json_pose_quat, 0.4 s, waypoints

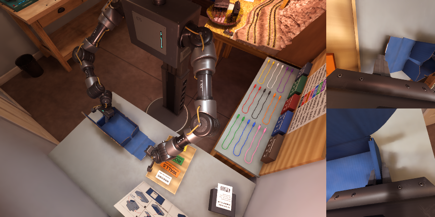R 546 -114 25, 41 0 -91, 0 -100 0, 9. L 537 284 28, 7 -48 -88, 0 -88 48, 0. Base. Camera 663 536 1088, -36 -32 -88, -63 78 -3
{"right": {"position": [0.546, -0.114, 0.025], "rotation": [0.001, -0.977, 0.001, -0.211], "gripper": 0.009}, "left": {"position": [0.537, 0.284, 0.028], "rotation": [0.248, 0.968, 0.011, 0.034], "gripper": 0.000}, "base": [0.000, 0.000, 0.000]}

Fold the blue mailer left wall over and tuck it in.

{"right": {"position": [0.548, -0.115, 0.019], "rotation": [0.002, -0.973, 0.002, -0.233], "gripper": 0.007}, "left": {"position": [0.537, 0.251, 0.058], "rotation": [0.308, 0.951, 0.009, 0.034]}}
